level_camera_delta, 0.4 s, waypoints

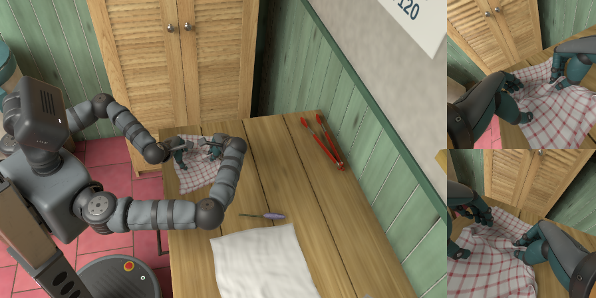R -34 1011 859, -31 95 6, -4 -8 100, 1, tips 16 33 125, 26 47 124, 4 51 124, -12 64 121, -28 49 110. L -132 1000 836, 32 94 11, 10 9 -99, 62, tips 15 -8 124, 21 -85 126, 4 -85 125, -12 -86 122, -27 -85 110. Camera 1879, 0 75 66, 100 0 0

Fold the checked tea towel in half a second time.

R500505499499500501499t501526491i493489495m500497498r500498500l500501500 L499514500500500500499t500500500i500500500m500500500r500500500l499496499
